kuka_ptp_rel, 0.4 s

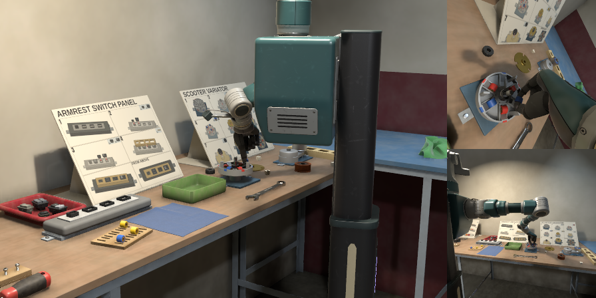R joints 76 104 -105 119 42 -81 108, 275 -543 77, -15 -3 -99, 15 -99 0, 3, tips 15 33 124, 16 58 125, 7 45 64, -10 42 58, -22 41 52. Torso joints 730. Base. Camera -148 1330 515, 25 -95 -21, -97 -26 0

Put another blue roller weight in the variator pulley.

PTP_REL {A1 -0.42, A2 -0.25, A3 -0.40, A4 0.10, A5 -1.12, A6 0.67, A7 0.22}
GRIP(0.1)
